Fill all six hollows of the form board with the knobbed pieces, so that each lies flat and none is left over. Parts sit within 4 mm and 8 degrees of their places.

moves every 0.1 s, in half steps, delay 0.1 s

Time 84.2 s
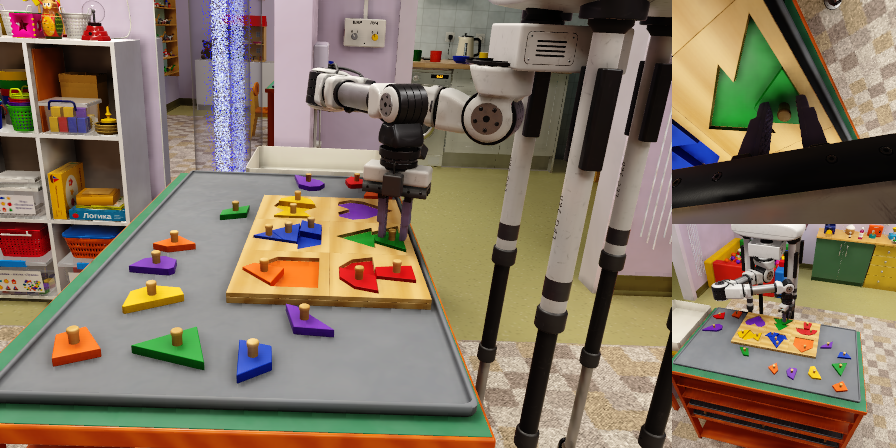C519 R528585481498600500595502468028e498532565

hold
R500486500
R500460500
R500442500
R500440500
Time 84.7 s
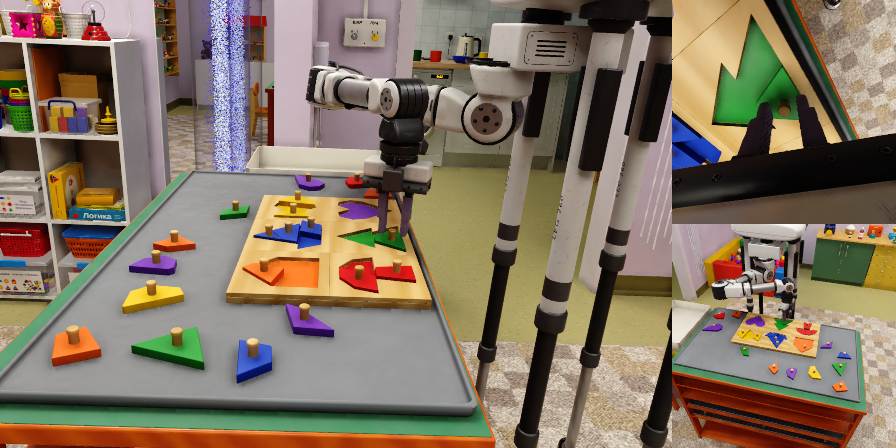C519 R528580481498600500595502468028e498529565

R500456500
R500480500
hold
hold
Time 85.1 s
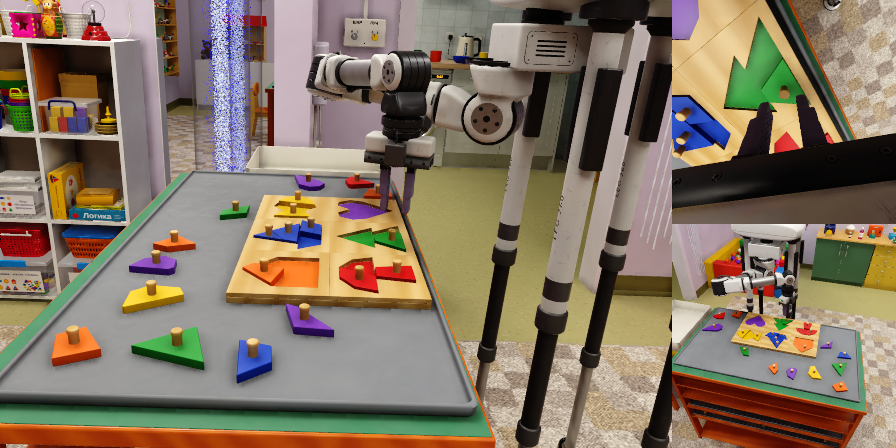C519 R528572481499600500595501468028e498526565

B499501500
B499504500
B499509500
B500515500
B499519500
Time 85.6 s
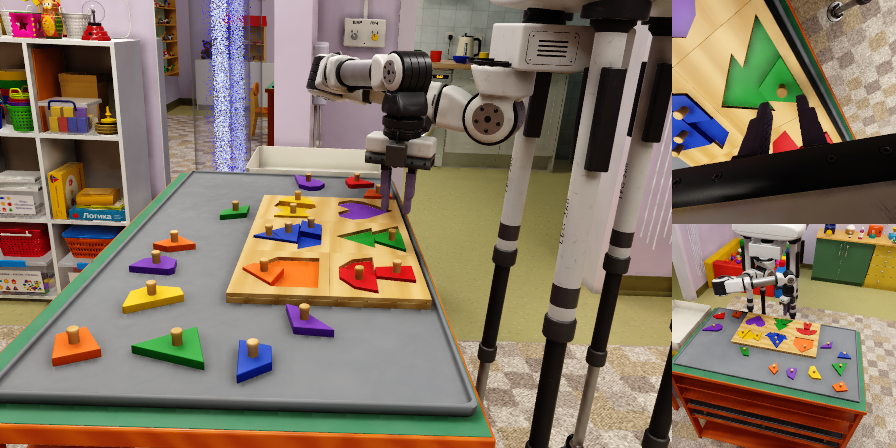C519 R529572479499600500595501468028e499526563

B499523500
B498527500
B498532500
B498535501
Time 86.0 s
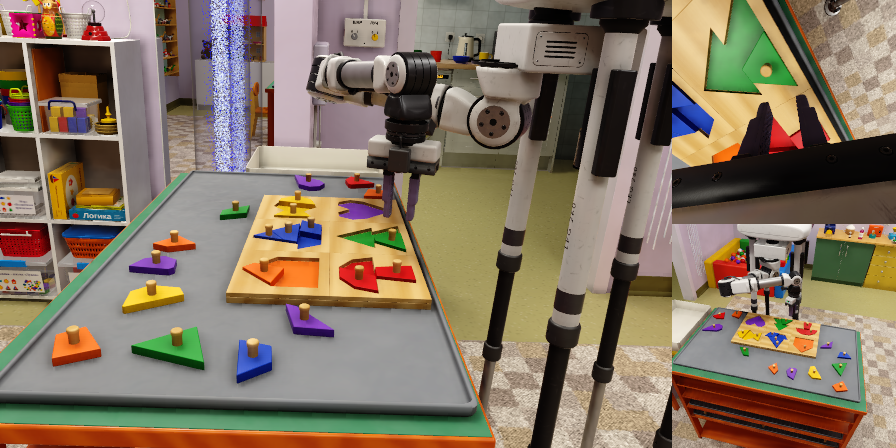C519 R529572470499600500595501468028e499526554

B498538501
B498540501
B498542500
B498544500
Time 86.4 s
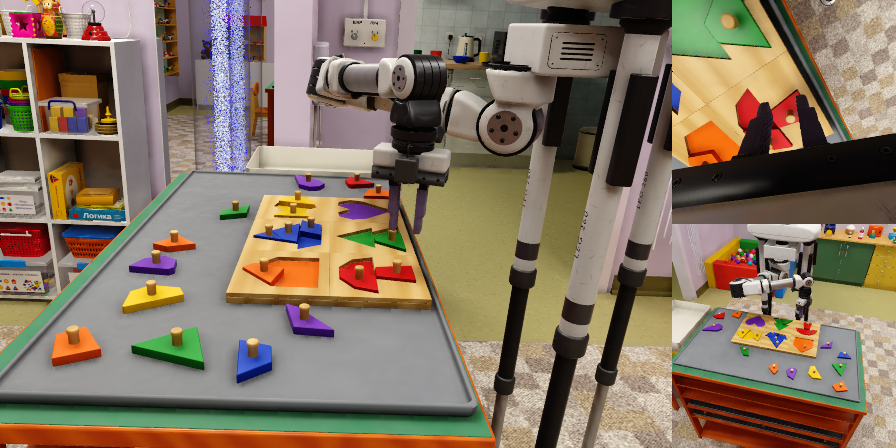C519 R530573452499600500595501468028e500526533

B498545500
B498545501
B497544501
B497544500
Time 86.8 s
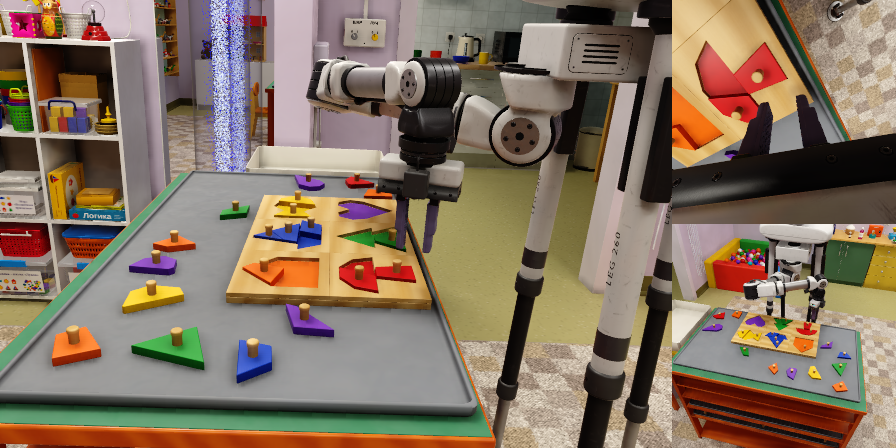C519 R531573435499600500595501468028e501526519

B498543500
B498541500
B498538501
B498536500
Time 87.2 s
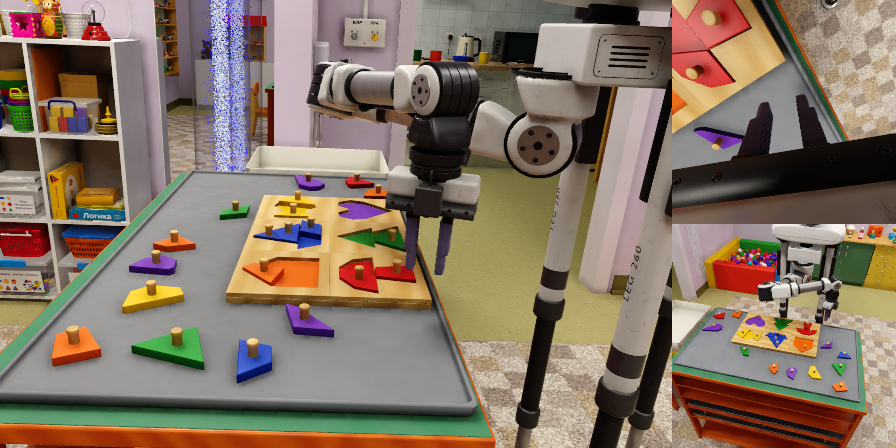C519 R532573415499600500595501468028e502526497

B498533500
B498529500
B499524501
B499520501
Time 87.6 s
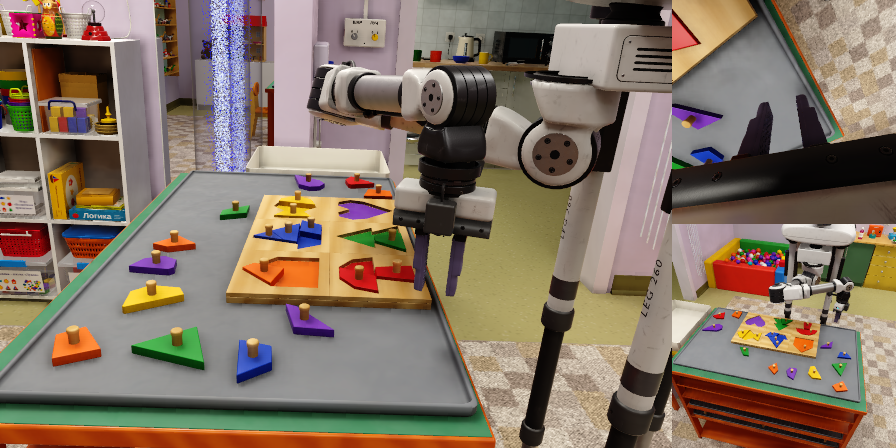C519 R533573401499600500595501468028e503526484

B499516500
B499511500
B500506500
hold
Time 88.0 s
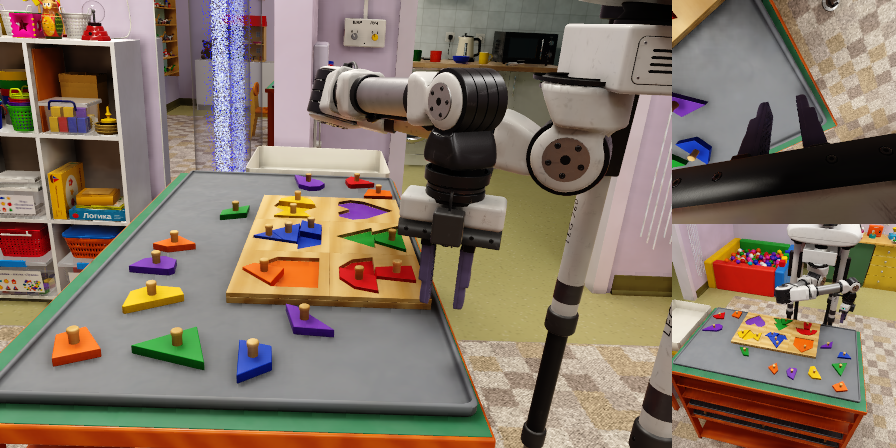C519 R534573395499600500595502468028e503526479

hold
hold
hold
hold
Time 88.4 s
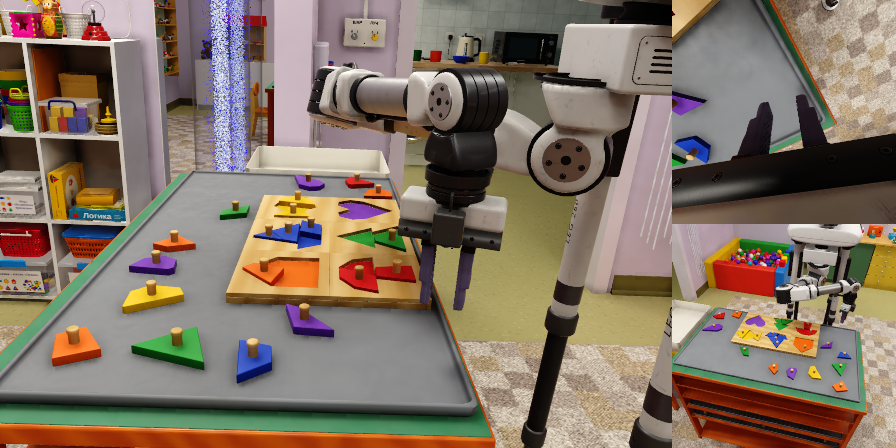C519 R533573395499600500595501468028e503526479

R476500498500508500500
R448502494500518500500
R424504491500534500500
R408506489500548500500
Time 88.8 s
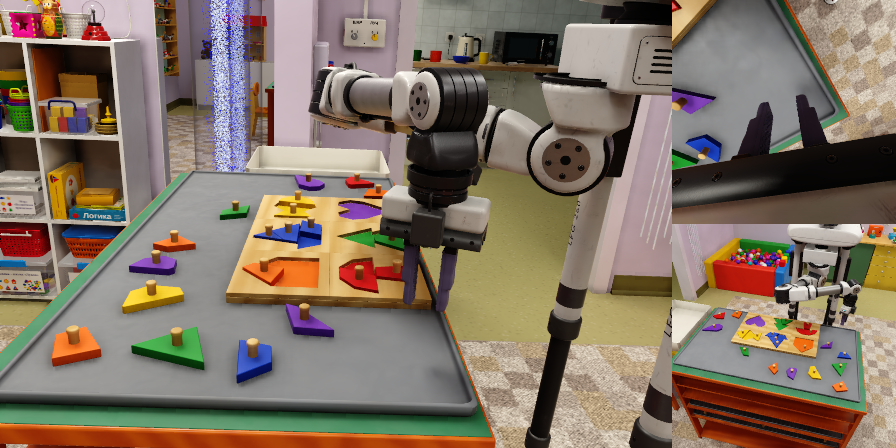C519 R524573394499600500590501456028e504526481

R401506488500558500500
R400508489500562500500
R401510490500562503500
R401510490500562503500
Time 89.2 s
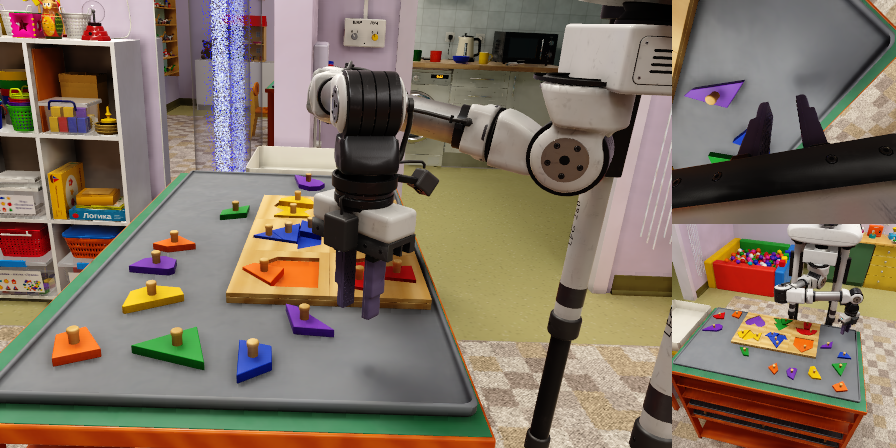C519 R504574392499600501563501422028e504526482

R401510488499562501500
R403512486499560501500
R411512489501552501500
R421512491501542501500
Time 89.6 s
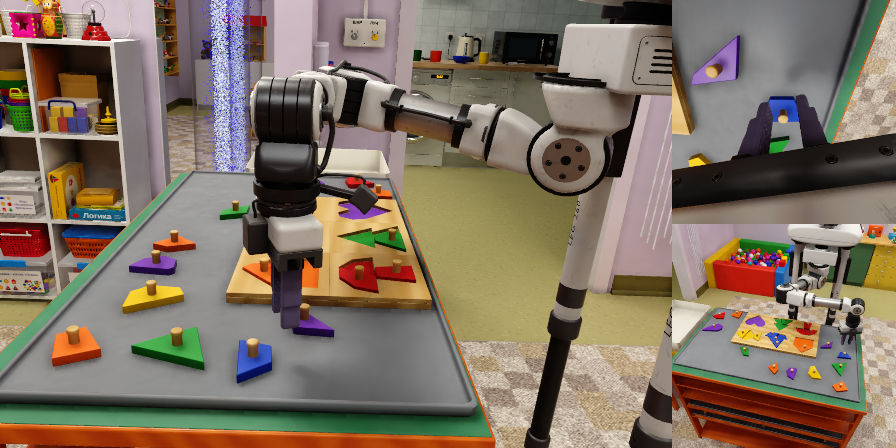C519 R484577390499600501525501403028e503525478

R444510492499528501500
R466510496499516501500
R485506498
hold
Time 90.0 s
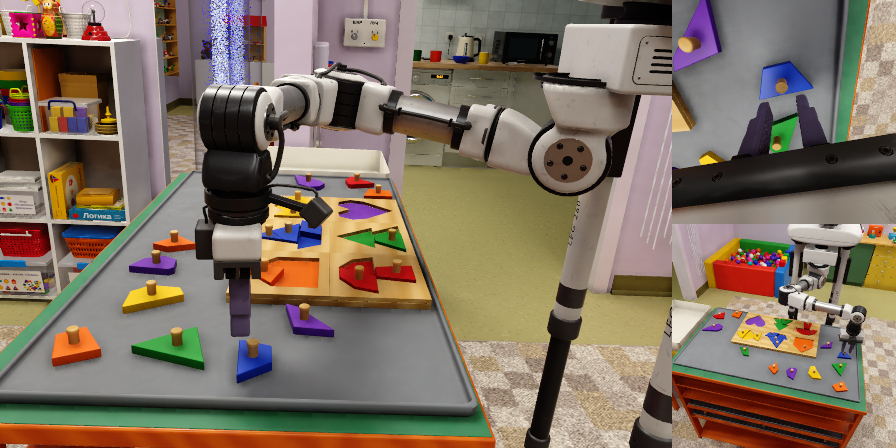C519 R475579390499600501511501401028e502526475

hold
R500498500500500500500
R503502500
R515516502
R525532504
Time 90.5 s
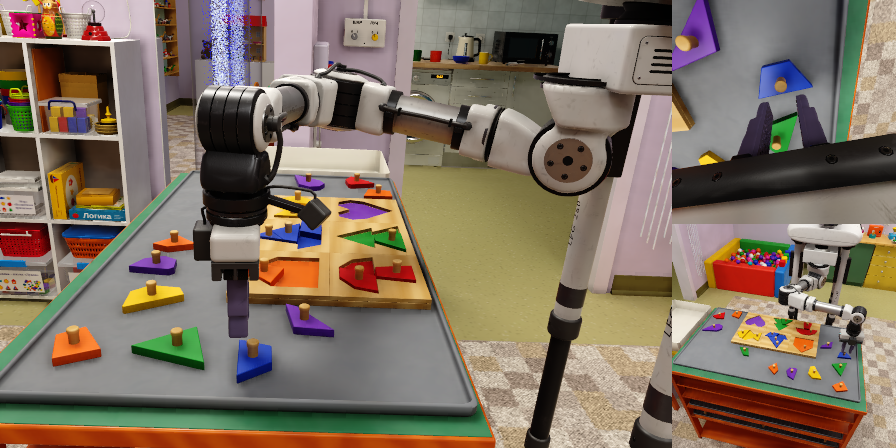C519 R476580390499600501511501401028e502526476

R522540504
R510538502
R503524500
hold
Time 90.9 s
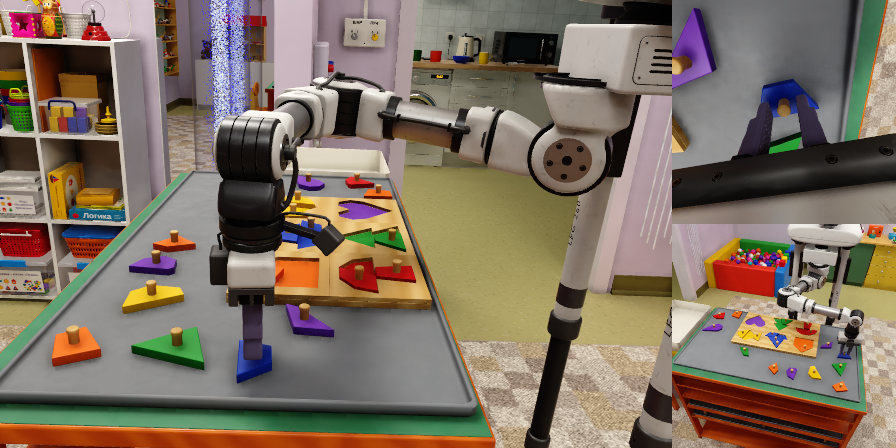C519 R479587390499600501511501401028e502530477

hold
R500500500500500500472
hold
hold
hold
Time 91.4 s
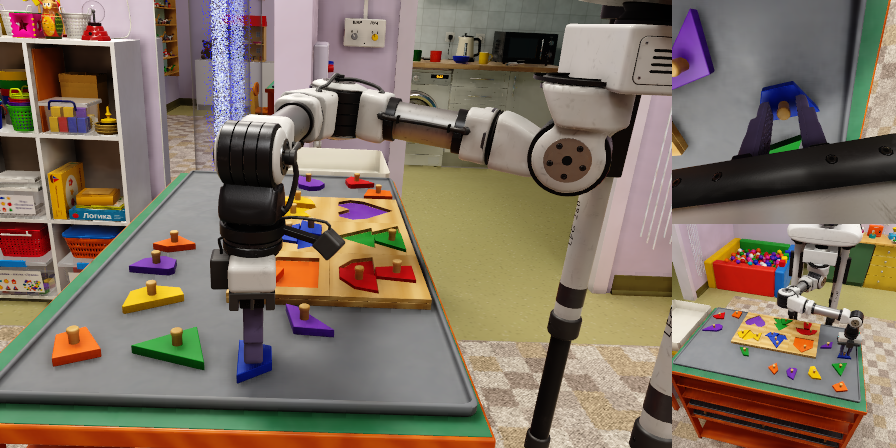C519 R479587390499600501511501401014e502530477

hold
hold
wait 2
R500474506
R501450516500502500500
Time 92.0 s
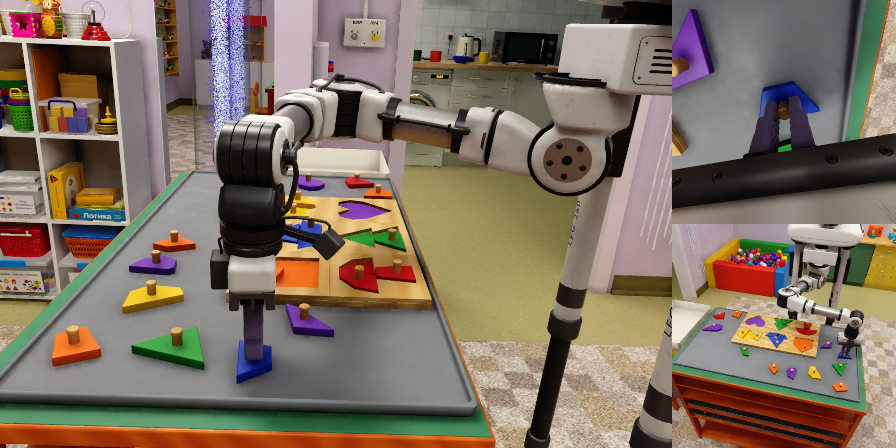C519 R479585390499600501511501401013e502529477

R505444544
R511456574500502500500
R512470595500504500500
R513480602
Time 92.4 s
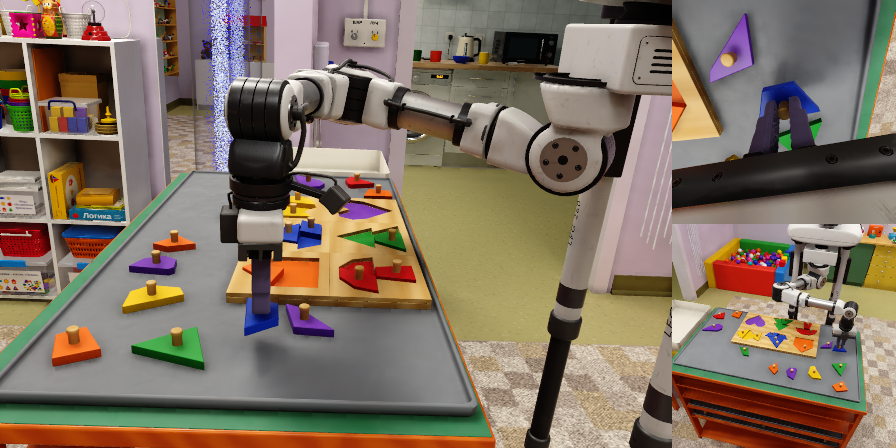C519 R481576404498600500509500400013e508524490

R514488607501504499500e556508587
R514492607e562510585
R514496607500504500500
R514498607500504500500
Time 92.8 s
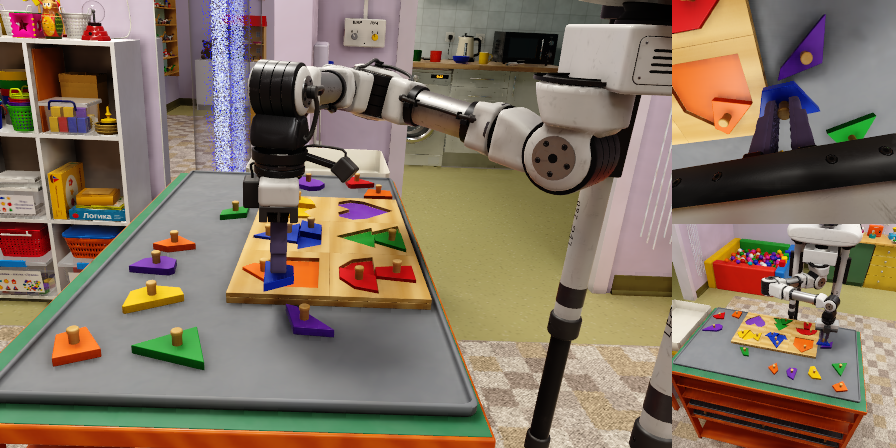C519 R484574426499600501507501400013e522526508

R513498608
R513500608501504499500
R514500607
R514502607500504500500
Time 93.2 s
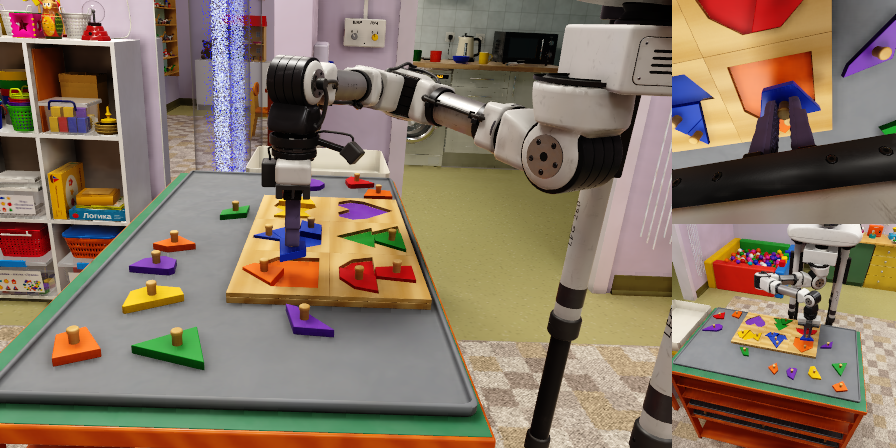C519 R487574449499600501504501400012e539528522

R514504607500504500500
R514506607
R513512600501502499500
R511518585
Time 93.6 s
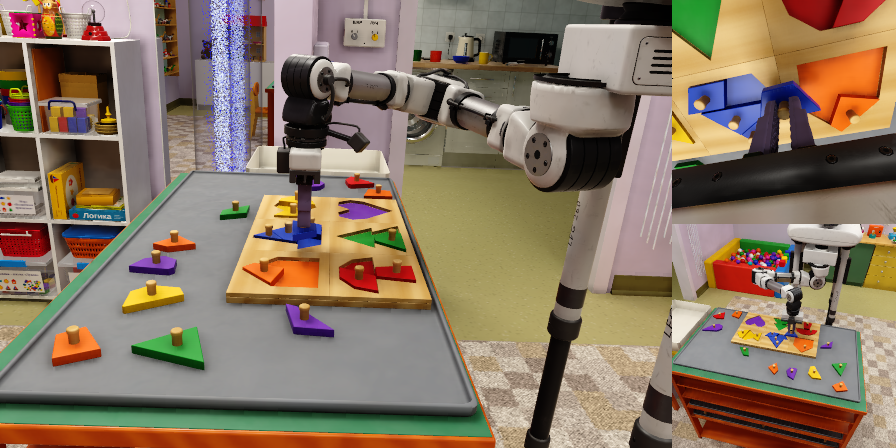C519 R491575471499600501502501400012e557532531

R508524556500502500500
R503526527501502501500
R500520508
hold
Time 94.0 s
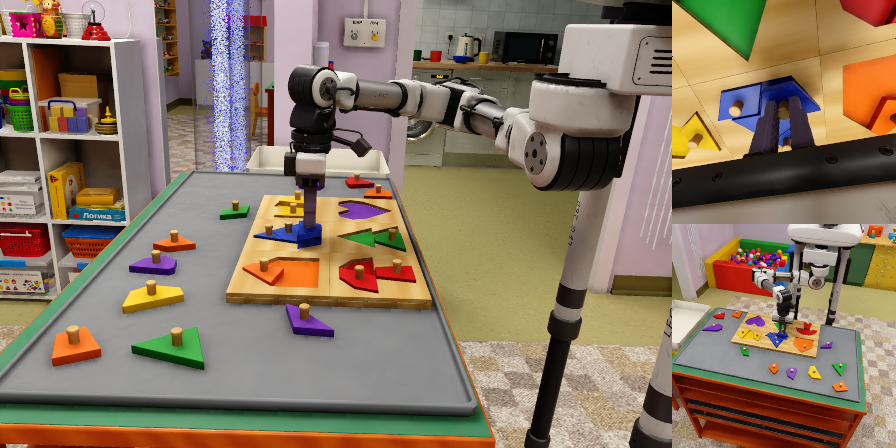C519 R492580479499600501501501400012e563535533

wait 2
R501500499
R501502499
R501506501
R501508501
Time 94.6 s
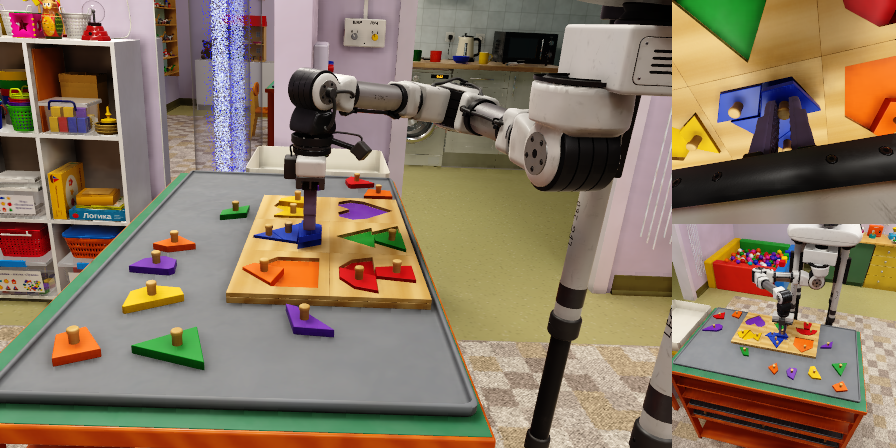C519 R492581479499600501501501400012e563535533

R500510500
R500510500
R499510501
R500510503
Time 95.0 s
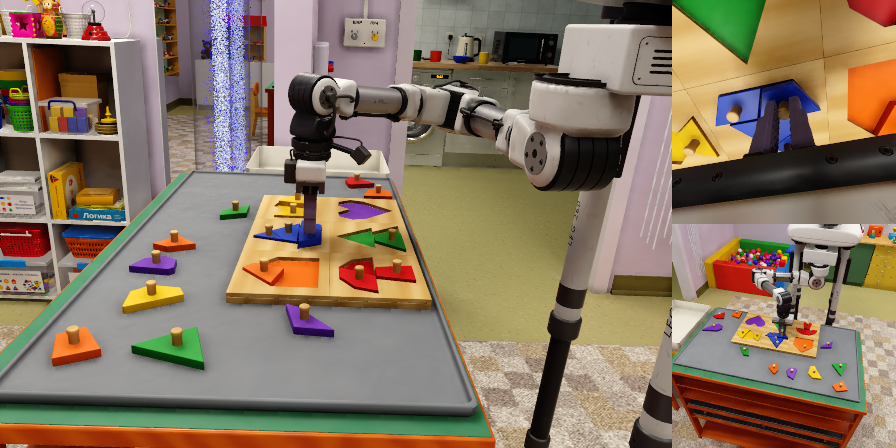C519 R492583479499600501501501400012e564536533

R500510500
R500510500
R499508499
hold
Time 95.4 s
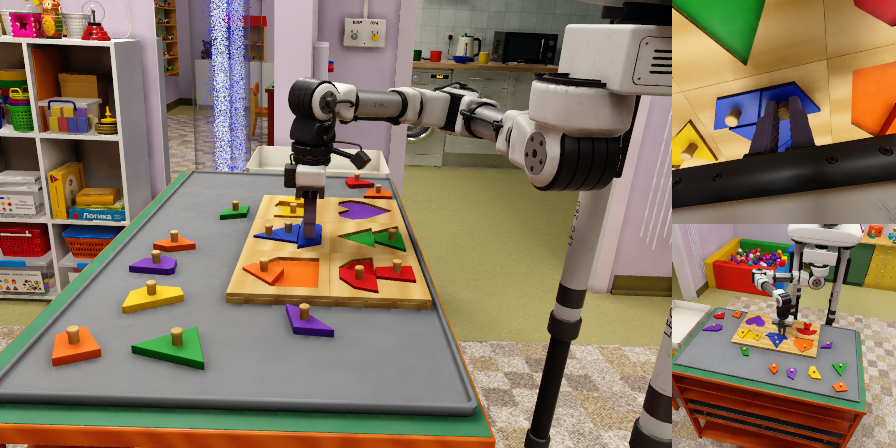C519 R492585479499600501501501400013e564537533

hold
R501502499500500500515
hold
hold
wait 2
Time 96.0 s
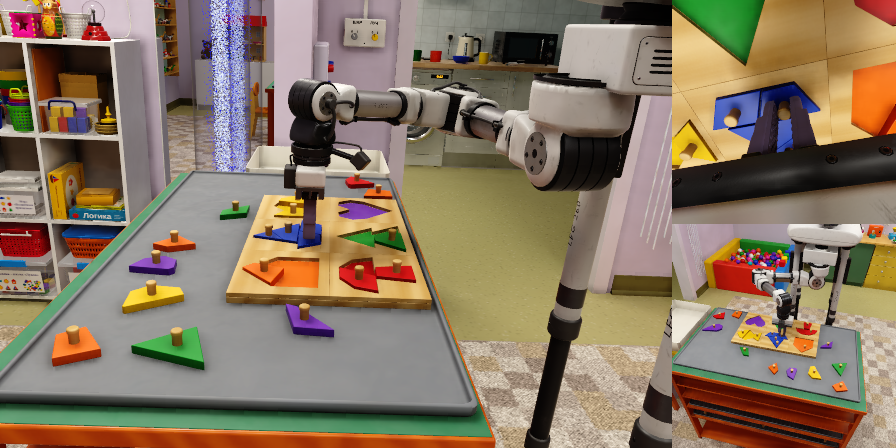C519 R492585479499600502501502400027e564537533

hold
R499496501
R493478498499502499500
R483460494500504500500
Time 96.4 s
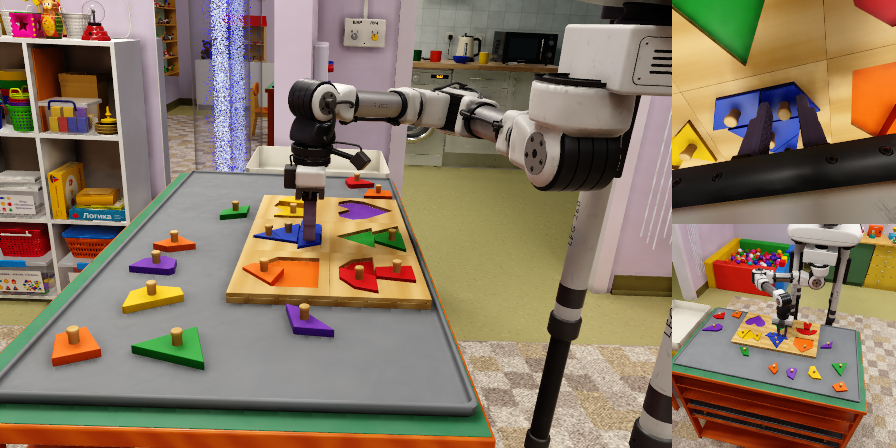C519 R492583479500600501501501400028e563536533

R457458483500508500500
R430468472500512500500
R411482462500516500500
R404492461500516500500
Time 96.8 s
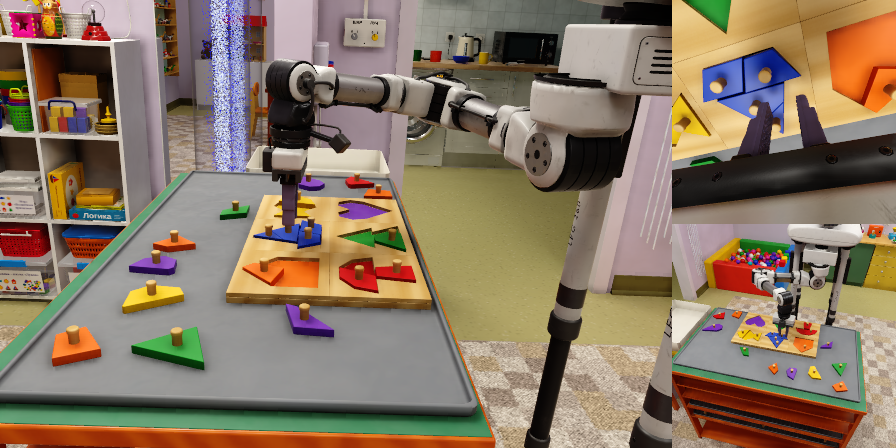C519 R479576474500600501492501400028e550531528

R401496461500516500500
R401498461500518500500
R401502461501518501500
R401504461500516503500
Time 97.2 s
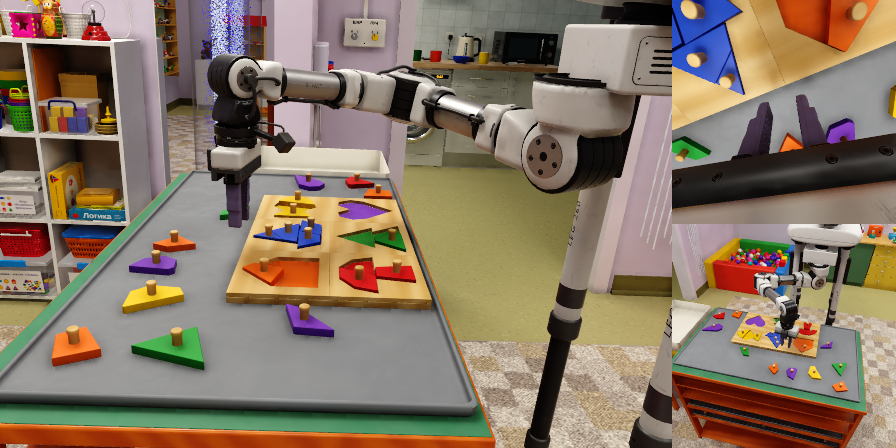C519 R458576466500600501480501402028e531529517

R401504461500516503500
R404506461501516501500
R409508464501514501500
R419510468500512503500
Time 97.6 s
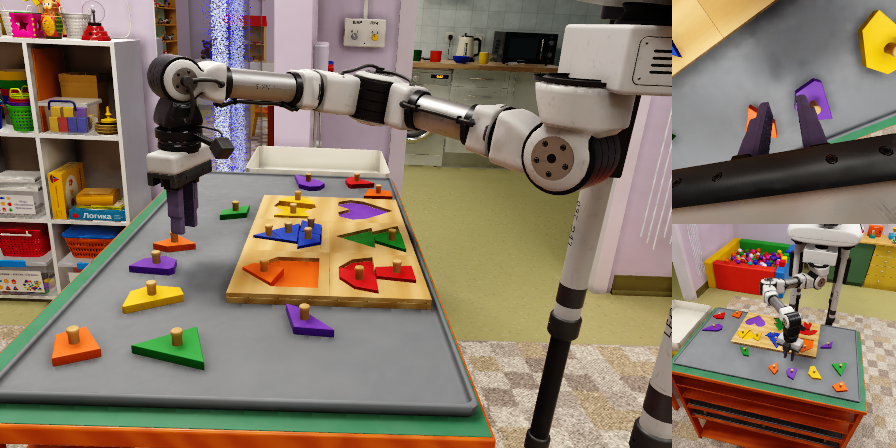C519 R438576457500600501470501405028e516528502

R439510478500508503500
R462510486500506500500
R482506495500502500500
hold
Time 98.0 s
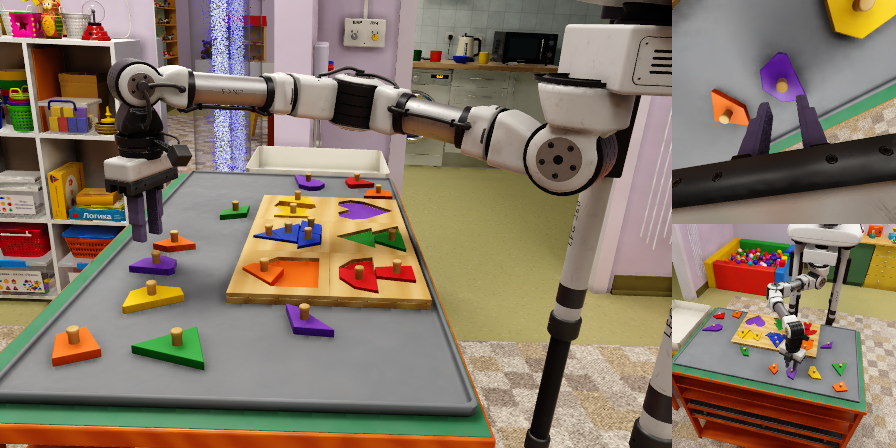C519 R429578454500600500465500406028e510529493

hold
hold
R514518495
R527536491
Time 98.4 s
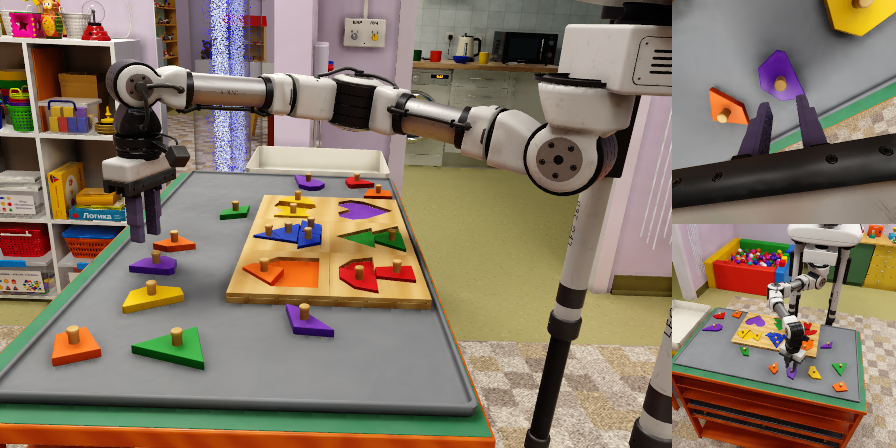C519 R430579454500600500465500406028e510530494

R524544494
R510540496
R501526499
hold
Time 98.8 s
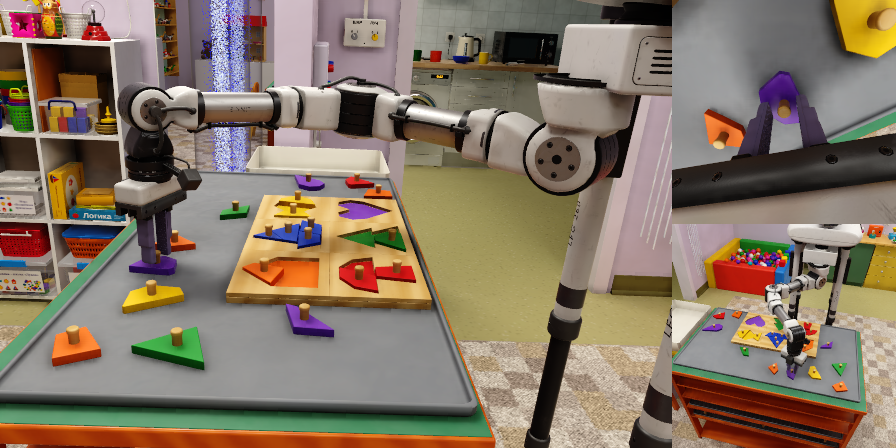C519 R433587453500600500466500406028e512534497

hold
R500498500500500500472
R500500500
hold
hold
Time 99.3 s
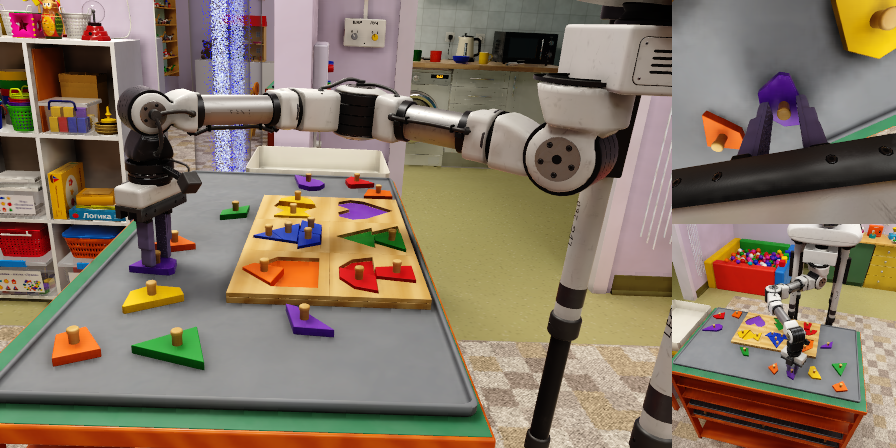C519 R433587453500600500466500406015e512534497

hold
hold
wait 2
R505476506500516500500e507496507
R514452515500536500500
